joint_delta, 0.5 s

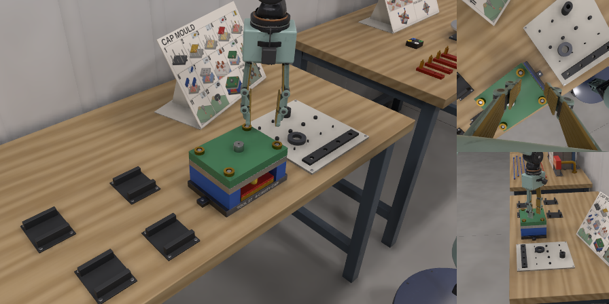R joints 55 28 108 1 44 79, 441 -579 165, 1 0 -100, -72 70 -1, 63. Torso joints 56. Camera 1166 99 780, -53 -60 -60, -75 66 0

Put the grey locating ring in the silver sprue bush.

R576495576490432224500
